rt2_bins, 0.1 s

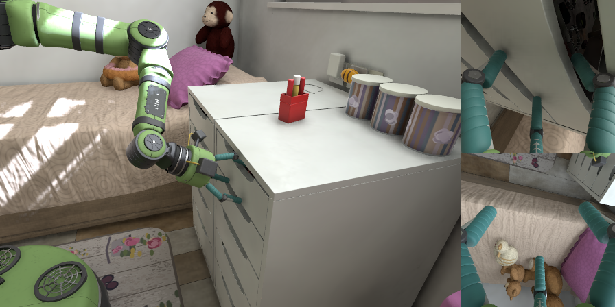R 441 88 1022, 0 0 -100, 0 100 0, 102. L 553 382 610, 62 61 -50, 36 35 87, 86. Camera 770 -134 982, -37 80 -47, 90 43 3

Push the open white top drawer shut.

0 128 128 128 128 128 128 0 123 123 132 128 128 128 39
